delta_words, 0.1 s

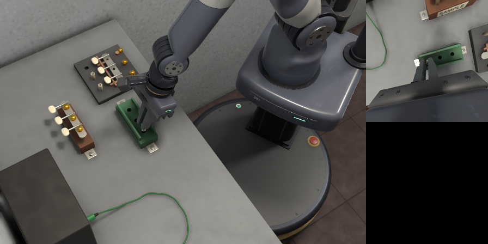R -54 1043 620, -27 95 -17, -54 0 84, 9. Camera 1116, 3 86 51, 100 -4 0

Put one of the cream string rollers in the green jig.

R down 3 tipaway 0 close 2
